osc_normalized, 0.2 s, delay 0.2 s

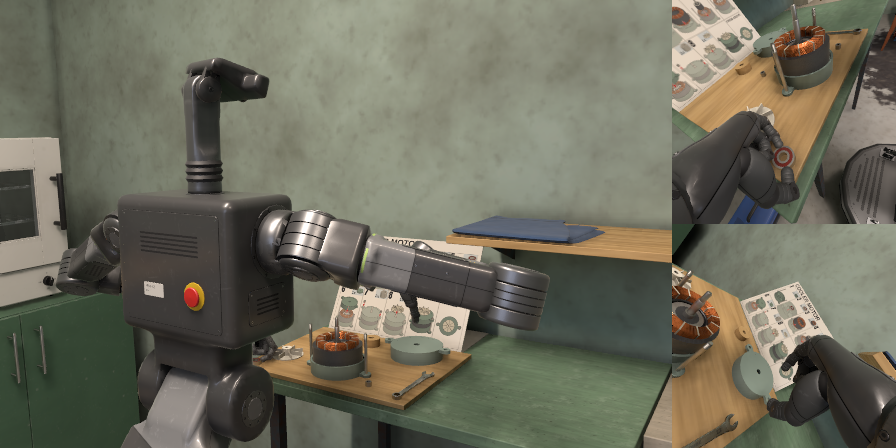R 451 -174 178, 43 5 -90, 66 67 35, 28, tips 15 17 124, 15 76 125, 7 43 74, -10 41 66, -21 39 60. L 333 200 12, -22 -26 -94, -77 64 0, 16, tips 17 -24 106, 17 -67 107, 6 -44 72, -10 -40 64, -21 -39 58. Base. Camera -832 -853 595, 82 56 -15, 56 -83 -2

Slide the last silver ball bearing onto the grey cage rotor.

[0.000, 0.000, 0.000, 0.000, 0.000, 0.000, 0.43, 0.000, 0.000, 0.000, 0.000, 0.000, 0.000, 0.000, 0.000, 0.000, 0.000, 0.000, 0.000, 0.000, 0.000, 0.000, 0.000, 0.000, 0.034, 0.000, 0.000, 0.000, 0.99, 0.002, 0.004, -0.006, 0.000, 0.000, 0.000, 0.000, 0.000, -0.006, 0.000, 0.000, -0.011, -0.002, 0.001, -0.010, 0.000, 0.000, 0.000]
